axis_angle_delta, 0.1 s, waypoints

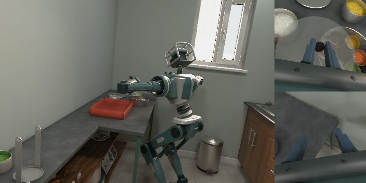R 493 -336 156, 76 -13 -64, -15 -99 2, 64. L 431 178 127, 68 -37 -63, -48 -88 0, 21. Base. Camera -1054 1579 545, 69 -70 -20, -69 -72 10

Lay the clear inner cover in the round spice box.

right position: 0.0 0.0 0.0; rotation: 0.87 -0.26 0.43 0.1
left position: -2.0 -6.9 -0.4; rotation: -0.04 0.00 -1.00 15.0; gripper: 1.6
base: 0.0 0.0 0.0
